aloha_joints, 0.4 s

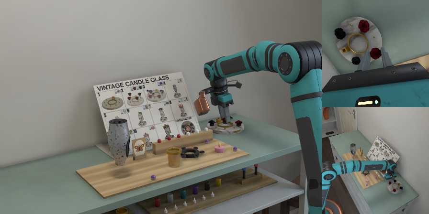R joints 0 16 90 -12 74 -87, 809 -48 868, 0 -20 -98, -100 -1 0, 31. Camera -759 833 1424, 90 -34 -27, -36 -93 -4
[0.003, 0.274, 1.579, -0.214, 1.288, -1.527, 0.28]

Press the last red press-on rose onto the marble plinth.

[0.005, 0.281, 1.576, -0.216, 1.282, -1.520, 0.19]
